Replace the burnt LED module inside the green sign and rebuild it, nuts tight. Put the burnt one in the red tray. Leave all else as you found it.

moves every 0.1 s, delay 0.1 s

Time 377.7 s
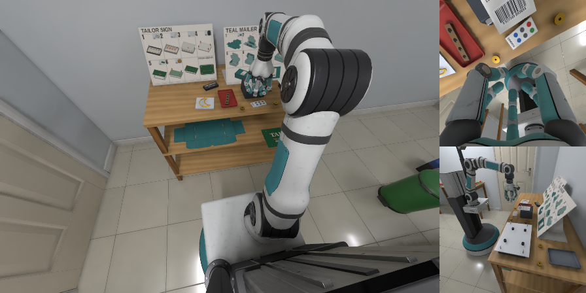C555 R545605409500600500529500404036t500474647i524492646m515520647r485520646l475492647e540533307 E489555

B517455500
B519449500
B521444501
B523440501
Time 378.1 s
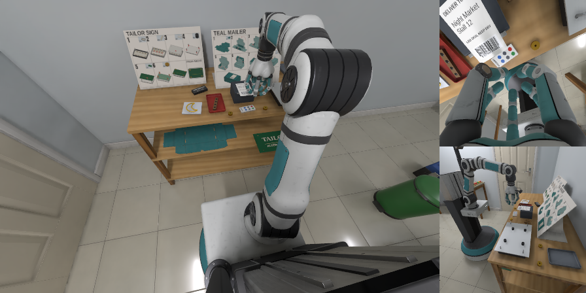C555 R545605408500600500529500404036t500474647i524492646m515520647r485520646l475492647e541533307 E489555

B524438501
B525436501
B525435501
B525435500
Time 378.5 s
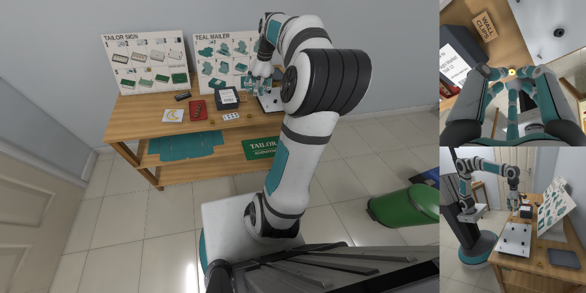C555 R545606408500600500529499404036t500474647i524492646m515520647r485520646l475492647e541534307 E489555

R501499499 B524436500
B523438501
B522442501
B521446501
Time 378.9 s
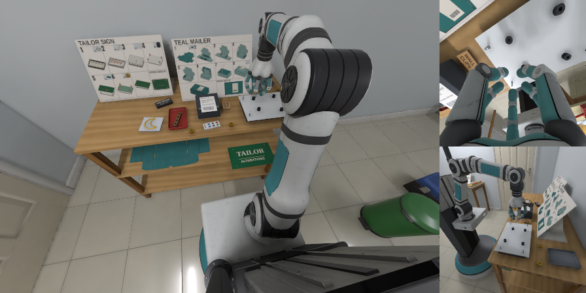C555 R544606408500600499529500404036t500474647i524492646m515520647r485520646l475492647e540534307 E489555

B519451501
B516457500
B513464500
B511472500
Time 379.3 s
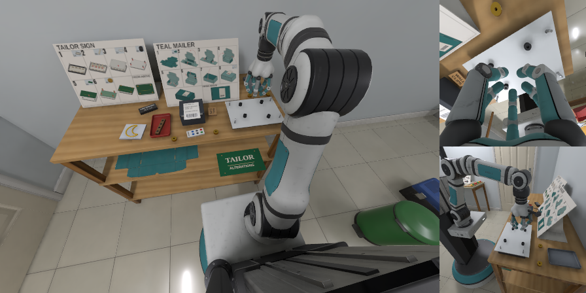C555 R544606408500600499529499404036t500474647i524492646m515520647r485520646l475492647e538534306 E489555

B508480500
B505488500
hold
hold
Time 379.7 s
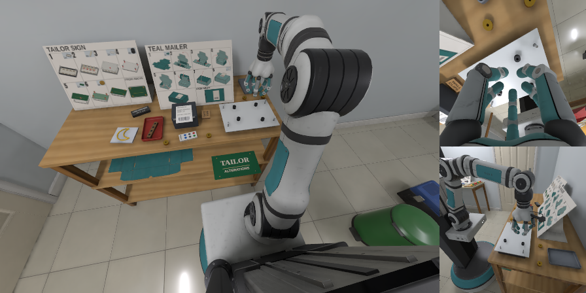C555 R544606408500600499529500404036t500474647i524492646m515520647r485520646l475492647e540534307 E489555

hold
R501504499
R503509499
R505516498
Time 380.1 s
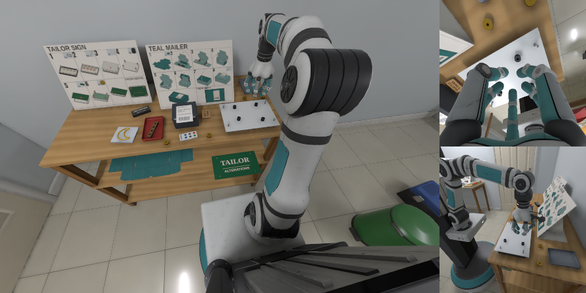C555 R545607408500600500529500404036t500474647i524492646m515520647r485520646l475492647e541533307 E489555

R506520497501501500500
R506518498
R504511498
R502505498
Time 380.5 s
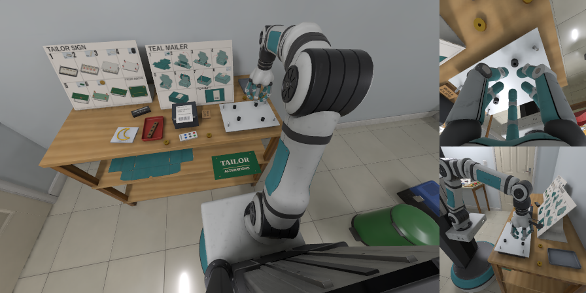C555 R547615408500600500528500404036t500474647i524492646m515520647r485520646l475492647e541534307 E489555

hold
hold
R500499500
hold
hold
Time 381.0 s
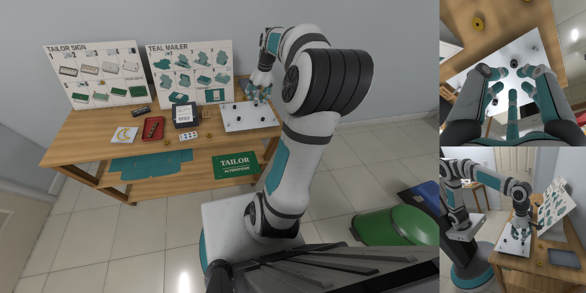C555 R547615408500600500528500404036t500474647i524492646m515520647r485520646l475492647e541534307 E489555

hold
R502503502
R504508506
R506513509
R506515509499500500500
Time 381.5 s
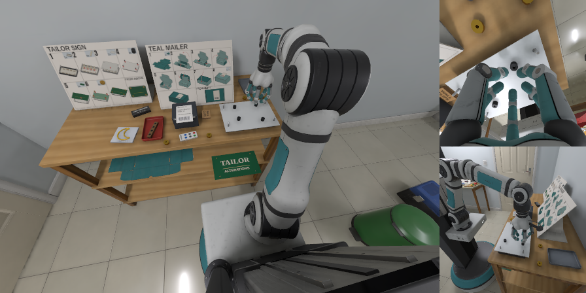C555 R548618410500600500528500404036t500474647i524492646m515520647r485520646l475492647e542535311 E489555

R504515506
R502514502
R501512499
R501509499
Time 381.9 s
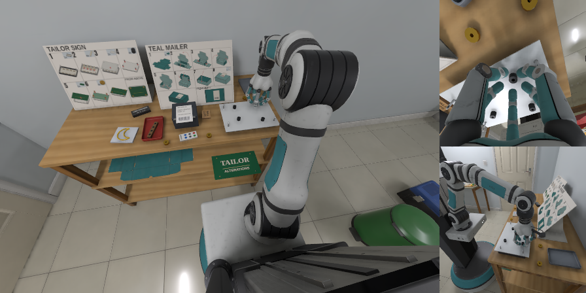C555 R549625412500600499528499404036t500474647i524492646m515520647r485520646l475492647e542537314 E489555

R501505499
hold
hold
hold
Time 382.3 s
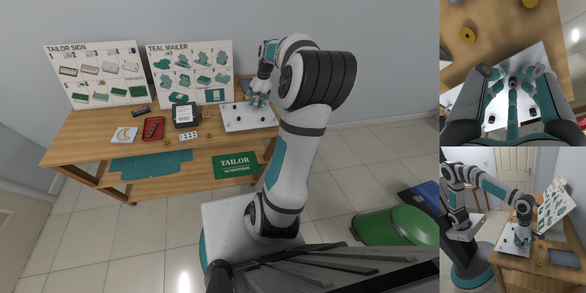C555 R549627412500600499528499404035t500474647i524492646m515520647r485520646l475492647e542537314 E489555

Rt500504500i497501500m498497500r502497500l503501500
Rt500506500i496501500m497496500r503496500l505502500
Ri495501500m497496500r503496500
Rt500506500i495502500m497496500r503496500l505502500
Rt500505500i495502500m497496500r503496500l505502500
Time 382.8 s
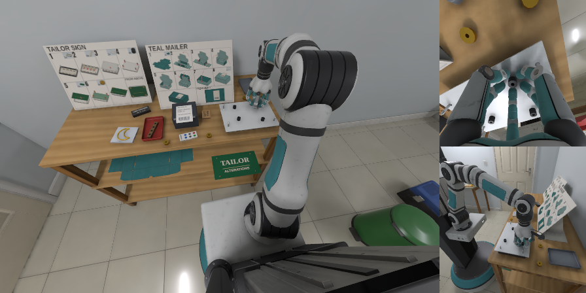C555 R549627412500600499528499404026t500479647i520493647m512517647r488517647l479493647e542537314 E489555

Rt500505500i495502500m497496500r503496500l505502500
Rt500505500i495502500m497495500r503496500l505502500
Rt500506500i495502500m497495500r503496500l505502500
Rt500500499i494502500m499499500r501499500l506501500
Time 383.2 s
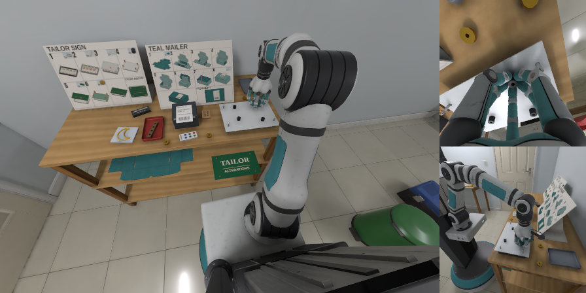C555 R549627412500600499528499404016t500485647i515495647m510513647r490513647l485495647e542537314 E489555

R500499499t500503498i497501498m497496498r503496498l504501498
R500495499t500507496i492502495m494493495r506492495l508502495
R500488500t500510495i488504492m492489492r508489492l512504492
R501479500t500510495i487504492m491488491r509488491l513504492
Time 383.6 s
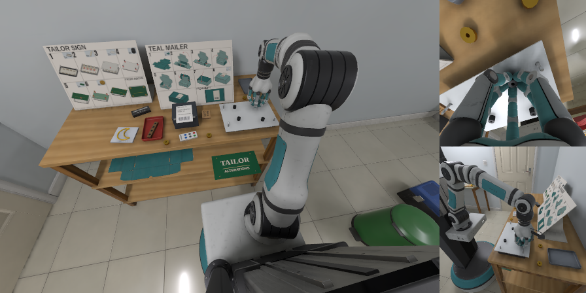C555 R549626412500600499528499404014t500486647i514496647m509512648r491513648l486496647e542537314 E489555

R503474500
R510475502r508490493
R517480504m491490493
R523489507
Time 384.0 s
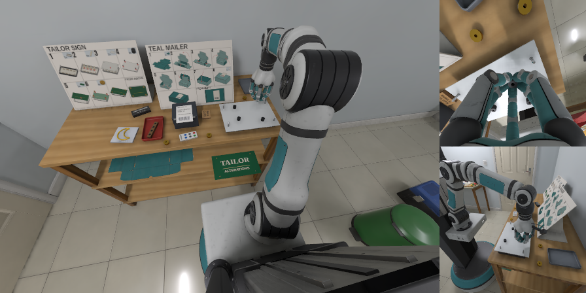C555 R551616413500600500528500404013t500486647i513496647m509511647r491512647l486496647e543536313 E489555

R526495509
R522499507
R515499504
R508499502
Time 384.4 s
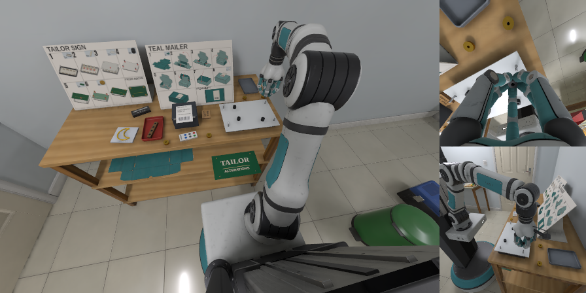C555 R562613416500600499528499404013t500486647i513496647m509512647r491512647l486496647e546539317 E489555

hold
hold
hold
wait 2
R500499499
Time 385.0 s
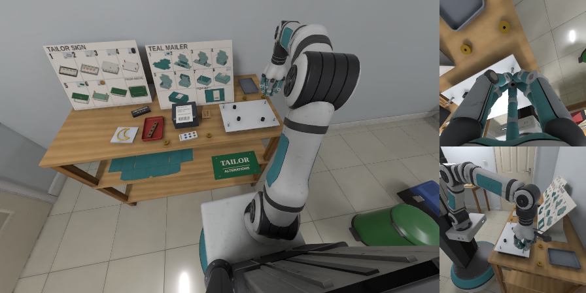C555 R563613417500600499528499404013t500486647i513496647m509512647r491512647l486496647e546539317 E489555

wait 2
R500505499
R500511499501500501500
R500514500
R500512500
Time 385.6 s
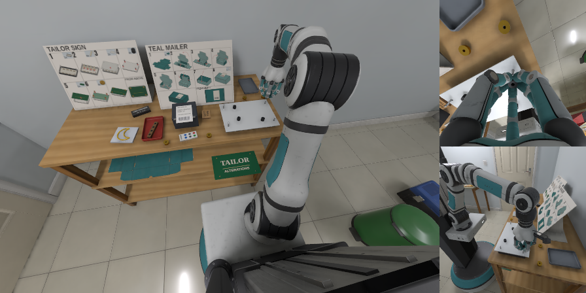C555 R563617417499600500528500404013t500486647i513496647m509512647r491512647l486496647e546539317 E489555

R500510499
R500506499
R501505499
R501507499
